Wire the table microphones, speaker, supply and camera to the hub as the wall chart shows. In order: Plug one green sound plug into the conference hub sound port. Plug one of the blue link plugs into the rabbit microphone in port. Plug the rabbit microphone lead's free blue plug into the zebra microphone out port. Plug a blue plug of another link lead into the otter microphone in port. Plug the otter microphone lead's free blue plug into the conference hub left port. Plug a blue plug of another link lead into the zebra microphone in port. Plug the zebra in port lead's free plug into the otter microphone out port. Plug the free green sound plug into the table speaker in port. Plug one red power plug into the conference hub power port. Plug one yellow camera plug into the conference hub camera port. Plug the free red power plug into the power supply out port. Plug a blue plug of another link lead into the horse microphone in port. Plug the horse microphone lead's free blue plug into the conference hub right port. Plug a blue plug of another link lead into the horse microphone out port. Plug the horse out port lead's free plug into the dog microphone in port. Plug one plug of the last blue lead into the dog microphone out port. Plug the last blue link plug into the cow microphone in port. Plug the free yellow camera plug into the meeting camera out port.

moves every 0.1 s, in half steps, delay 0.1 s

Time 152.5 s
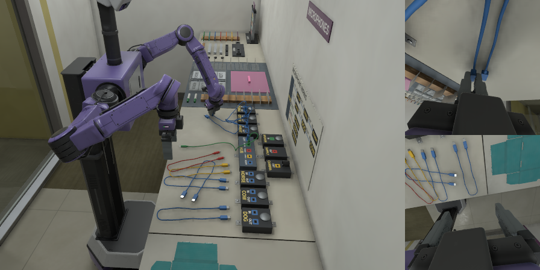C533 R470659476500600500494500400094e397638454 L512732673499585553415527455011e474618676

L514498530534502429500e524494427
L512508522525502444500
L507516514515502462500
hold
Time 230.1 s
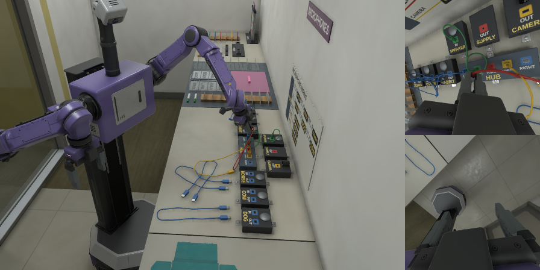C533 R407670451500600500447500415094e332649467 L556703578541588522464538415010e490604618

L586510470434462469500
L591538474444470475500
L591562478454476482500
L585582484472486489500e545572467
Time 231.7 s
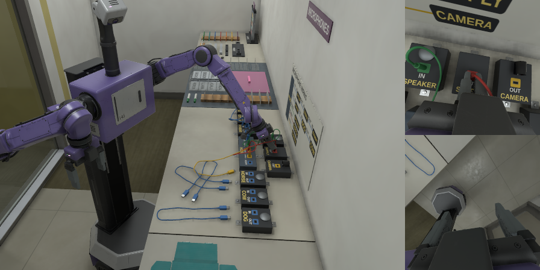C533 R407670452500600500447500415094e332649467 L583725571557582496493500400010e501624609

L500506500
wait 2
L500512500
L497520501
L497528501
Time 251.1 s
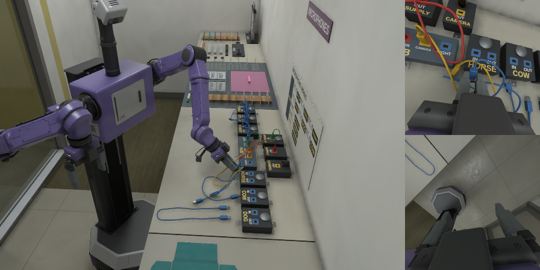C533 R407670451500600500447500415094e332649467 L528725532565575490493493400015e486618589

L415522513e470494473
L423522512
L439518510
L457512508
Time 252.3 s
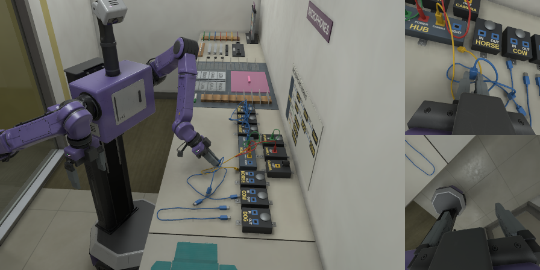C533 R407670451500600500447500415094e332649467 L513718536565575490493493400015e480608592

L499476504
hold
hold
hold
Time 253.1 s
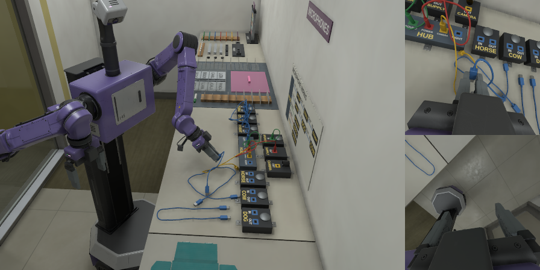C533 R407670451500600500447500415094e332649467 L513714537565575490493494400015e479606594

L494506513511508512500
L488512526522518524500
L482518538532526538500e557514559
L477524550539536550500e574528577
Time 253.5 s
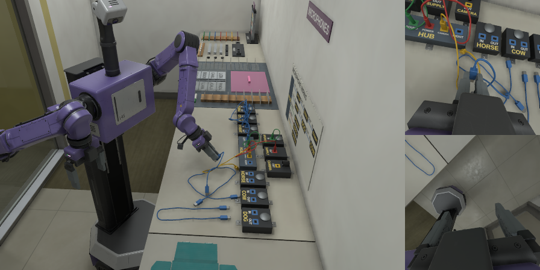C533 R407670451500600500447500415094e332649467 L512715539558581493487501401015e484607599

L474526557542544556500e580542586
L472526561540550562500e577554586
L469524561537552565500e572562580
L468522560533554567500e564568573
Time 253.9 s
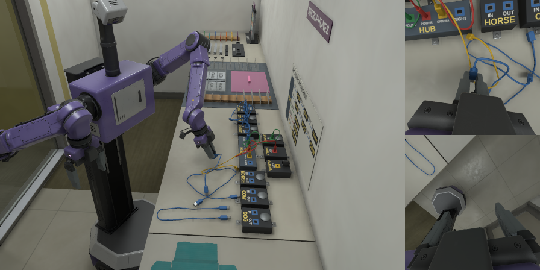C533 R407670452500600500447500415094e332649467 L508719549529596503461515409015e497614614

L468524560528554566500e554572559
L472532553520548561500
L478544545514540552500
L485562531509528537500
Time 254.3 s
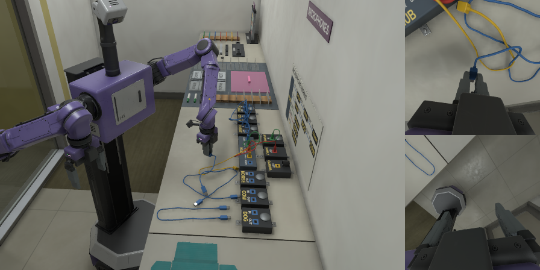C533 R407670452500600500447500415094e332649467 L503723558496599514432508427015e505626622

L491572518505516522500
L495566508e513546487
L498550503e509534489
L499528502500502500500
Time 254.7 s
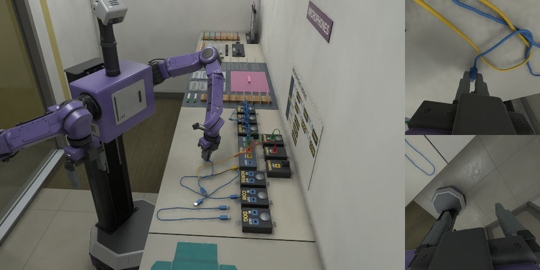C533 R407670451500600500447500415094e332649467 L501734561484597518425500434015e508634621

hold
hold
hold
hold
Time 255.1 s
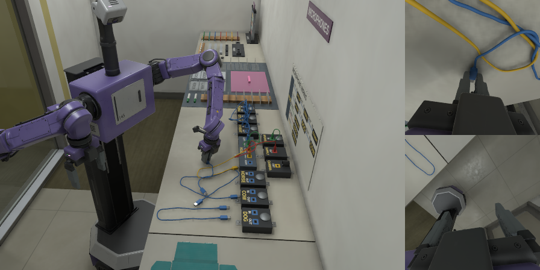C533 R407670452500600500447500415094e332649467 L501736561484597518424500435015e508635620

L499506502500500500511
hold
hold
hold
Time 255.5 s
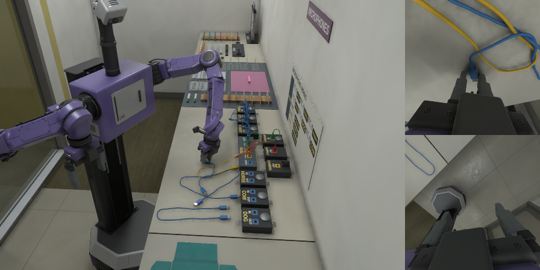C533 R407670451500600500447500415094e332649467 L501737561484597519424500435026e508635620

L500492500
L500482500
L500472500
L500468500502500501500
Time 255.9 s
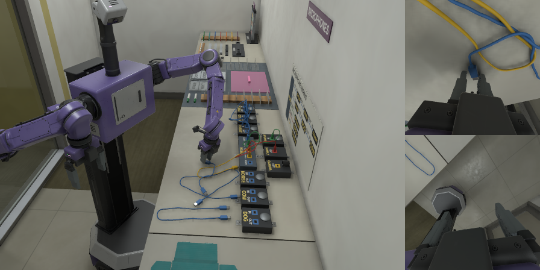C533 R407670451500600500447500415094e332649467 L501735561484597518424500435026e508634621

L500468500508500505500
L500468500517500514500
L501470498531498525500e494516451
L501474498544498538500
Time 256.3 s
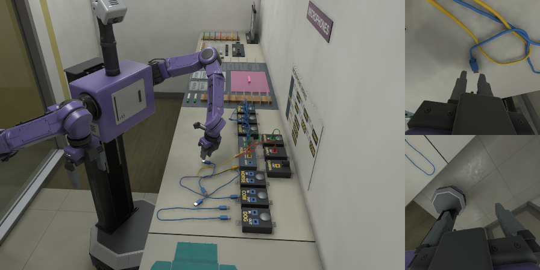C533 R407670452500600500447500415094e332649467 L501729562478594526425501434026e507633618

L502478497553500547500
L502480497554500550500
L502482494546500542524
L501486496534500532500
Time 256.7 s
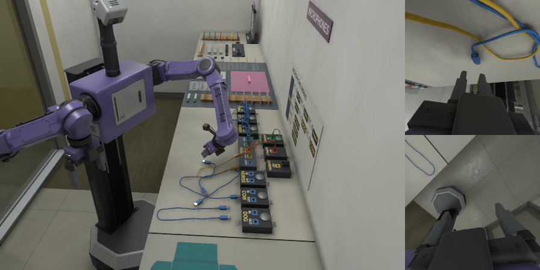C533 R407670451500600500447500415094e332649467 L502726561455573551425501434040e503641601

L499490497521502519500
hold
hold
hold
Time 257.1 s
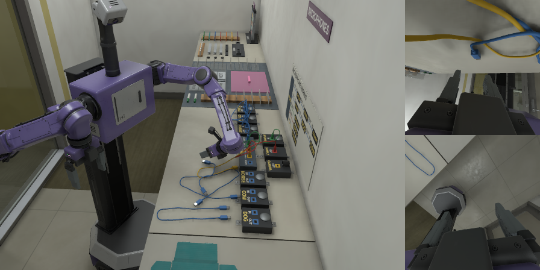C533 R407670451500600500447500415094e332649467 L501725561450565558425500434050e501646595

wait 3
L500500500500494500500
L501498498498488499500
L504496498496474495500
L506496494494462494500e518490538
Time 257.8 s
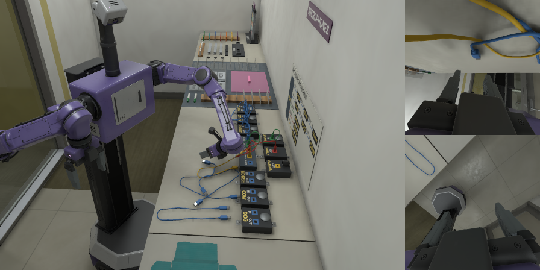C533 R407670451500600500447500415094e332649467 L501724560448565556427500432050e502645596

L506494494496452495500e523494546
L507494493497450498500
L506494494498458499500
L505496496498472499500
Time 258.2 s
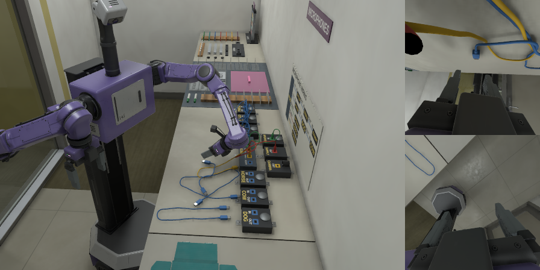C533 R407670452500600500447500415094e332649467 L502724559438567539447500415050e505644603

L501496498500484500500
hold
hold
L500500500
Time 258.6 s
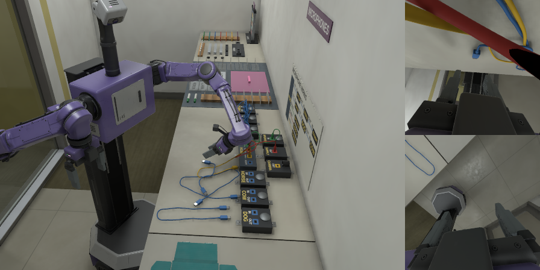C533 R407670451500600500447500415094e332649467 L503723559434568533456500410050e505643605

hold
hold
L500526500498500499484
L500550500498498499500
L500564500498498499500
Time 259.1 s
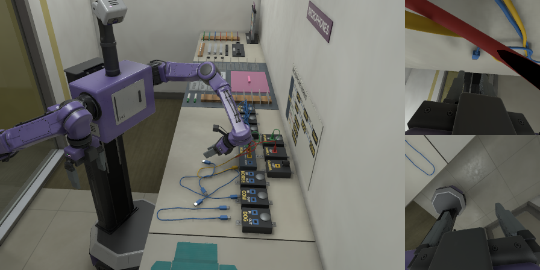C533 R407670451500600500447500415094e332649467 L503726559434568532456500410034e506645604

L500560500
L500546500
L498532499
L500518500
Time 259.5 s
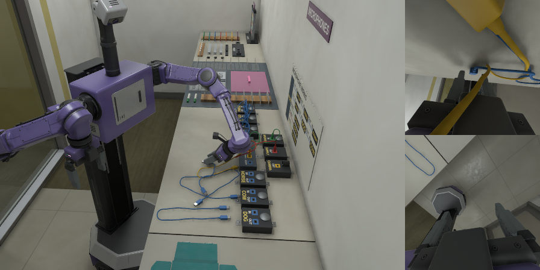C533 R407670451500600500447500415094e332649467 L503735559434568532457500410034e505651603

hold
hold
hold
L500500500500500500466
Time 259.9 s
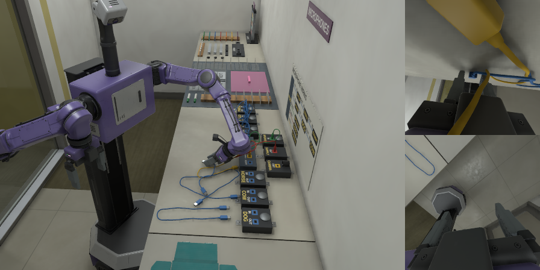C533 R407670451500600500447500415094e332649467 L503736559434568532457500410034e505651602

hold
hold
hold
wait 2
L500486500
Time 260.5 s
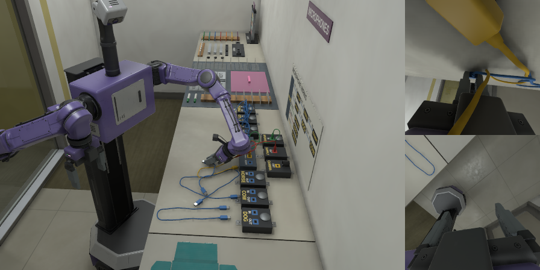C533 R407670451500600500447500415094e332649467 L503736559434568532457500410015e505651602

L500470500
L501438498499498494500
L502412494498496489500e503428528
L505394482496492473500e495400537
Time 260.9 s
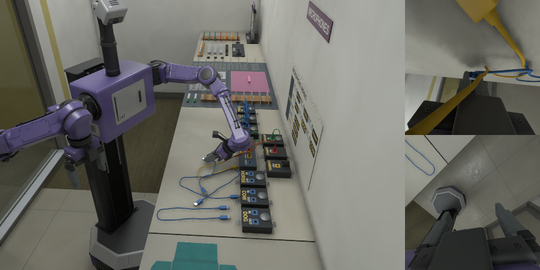C533 R407670451500600500447500415094e332649467 L503728558436570531457501410015e505644605

L506390468494488455500e483382537
L510398456490482439500e469372532
L513408447486478426500e455370528
L517416442481474420500e443376525
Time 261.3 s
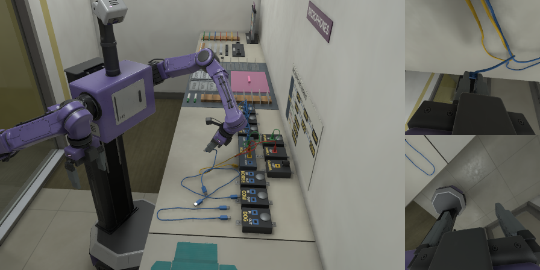C533 R407670451500600500447500415094e332649467 L505711552458588522467508406015e502624610

L518420440476472420500e431380517
L517424442474472423500e423392512
L515428448473474432500
L513444458477480447500
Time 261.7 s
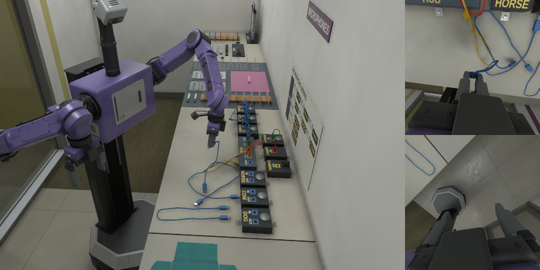C533 R407670452500600500447500415094e332649467 L507698543499600506486506401015e490606612

L510460471484486463500
L505478484492492480500
hold
hold
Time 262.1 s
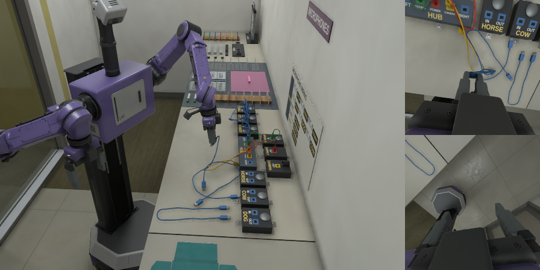C533 R407670451500600500447500415094e332649467 L508693539515599499493500400015e483600611

hold
hold
hold
hold
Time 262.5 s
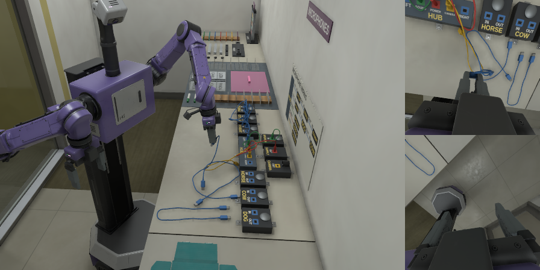C533 R407670451500600500447500415094e332649467 L509693539515599499493500400015e483600611

hold
hold
hold
hold
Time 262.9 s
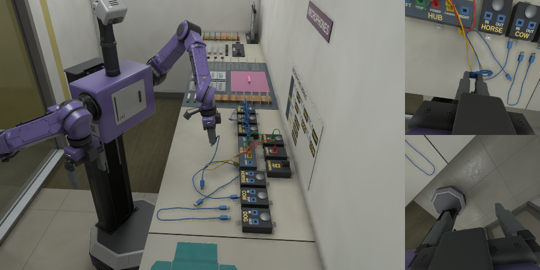C533 R407670451500600500447500415094e332649467 L509693539515599499493500400015e483600611

hold
L514504497499500494500
L530510494499500487500
L560520485498500477500
L589530477497500465500e495514453
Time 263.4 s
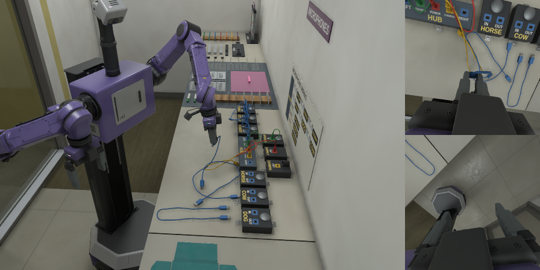C533 R407670452500600500447500415094e332649467 L511694538519598499493500400015e482600609

L615538470496500455500e491522437
L629544467495500449500e488532423
L632556467497500450500e488546413
L625568470497502453500e491560408
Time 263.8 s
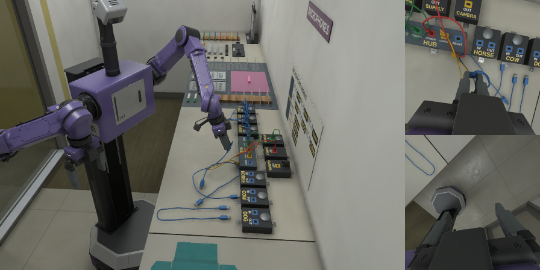C533 R407670451500600500447500415094e332649467 L530701533541591498493500400015e481605598

L605586475498502463500e500572416
L581594482498502475500
L553582489
L532560495
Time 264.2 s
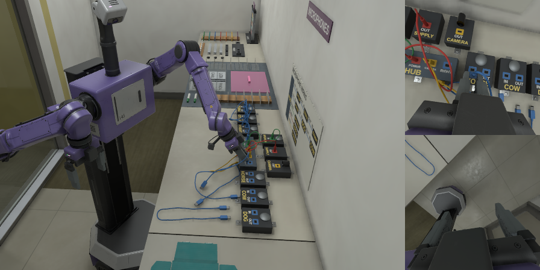C533 R407670451500600500447500415094e332649467 L547714530558581497493501400015e482617586

L514534497
L504516501
hold
hold
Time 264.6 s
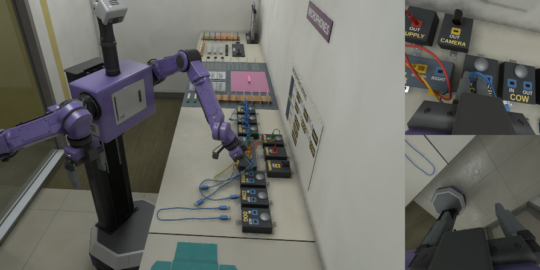C533 R407670451500600500447500415094e332649467 L549720529559580496493501400015e483621584

hold
hold
L502506501499500502500
L501510503498500503500
L501516503
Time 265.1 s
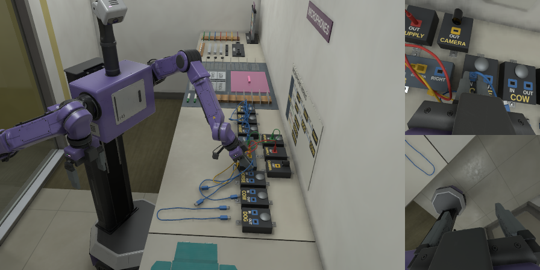C533 R407670451500600500447500415094e332649467 L550721529559581496493500400015e483621584

L500516500
L500516500
L498514499
hold
